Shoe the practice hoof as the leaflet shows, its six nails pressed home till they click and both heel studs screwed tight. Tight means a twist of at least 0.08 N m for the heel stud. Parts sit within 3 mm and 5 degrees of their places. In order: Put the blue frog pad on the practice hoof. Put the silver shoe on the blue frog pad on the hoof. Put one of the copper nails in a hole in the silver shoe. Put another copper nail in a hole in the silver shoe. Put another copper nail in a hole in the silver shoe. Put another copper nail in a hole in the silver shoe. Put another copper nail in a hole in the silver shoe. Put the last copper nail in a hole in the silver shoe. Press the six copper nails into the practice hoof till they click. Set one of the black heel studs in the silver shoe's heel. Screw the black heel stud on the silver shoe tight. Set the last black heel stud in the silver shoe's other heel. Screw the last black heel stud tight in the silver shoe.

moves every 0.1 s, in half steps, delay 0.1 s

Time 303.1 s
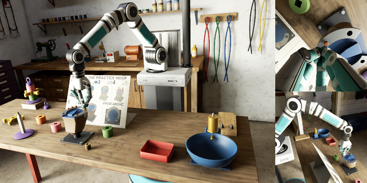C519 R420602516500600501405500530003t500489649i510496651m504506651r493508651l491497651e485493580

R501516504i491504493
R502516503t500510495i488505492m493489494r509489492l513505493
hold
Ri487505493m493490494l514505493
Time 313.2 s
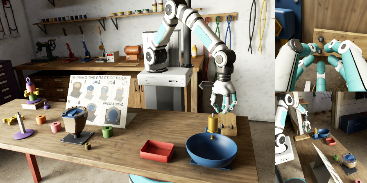C519 R592615494499600501593500538028t500478646i521494647m513518646r487518646l479493647e551495568

hold
hold
R500498503
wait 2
R497498502
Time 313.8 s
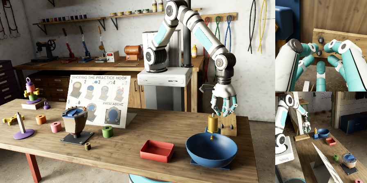C519 R593617494500600500592500539028t500478646i521494647m513518646r487518646l479493647e552496567

hold
hold
hold
R500522503
R501546504
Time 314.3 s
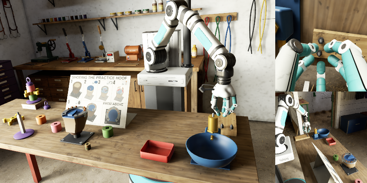C519 R593617494500600500592500539028t500478646i521494647m513518646r487518646l479493647e551496567

R501560504499502498500
R501560504
R498552504
R498538504
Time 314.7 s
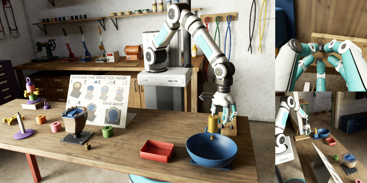C519 R593629495500600500593500538028t500478646i521494647m513518646r487518646l479493647e554501563

R500518503
R500504503
Rr499500501
Rt500501500i498500500m499499500l502501500
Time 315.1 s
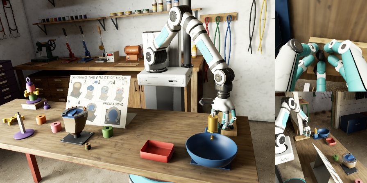C519 R593635495501600500593499538028t500478646i521494647m513518646r488518646l479493647e555503561

Rt500505500i495501500m497496500r502497500l505502500
Ri495501500r503496500
Rt500505500i495502500m497496500r503496500l505502500
Rt500505500i495502500m497496500r503496500l505502500
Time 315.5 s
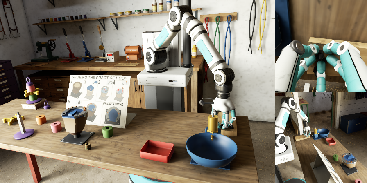C519 R593635495501600500593500538022t500482646i518494647m511515647r489516647l483494647e555503561

Rt500505500i495502500m497496500r503496500l505502500
Rt500499500i494502500m497496500r503495500l501500500
Rt500502499i497501498m499498499r501498499l504501498
Rt500506497i492502495m496494496r504494496l509502495
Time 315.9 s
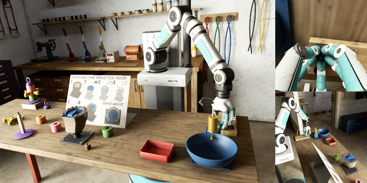C519 R593635495501600500593500538015t500484648i514496648m509512648r491513648l485496648e555503561

Rt500509496i490503493m495492494r506493494l512504493
Rt500507496i492502495m496494495r505494495l510503494
Rt500506497m496494496l510503495
hold
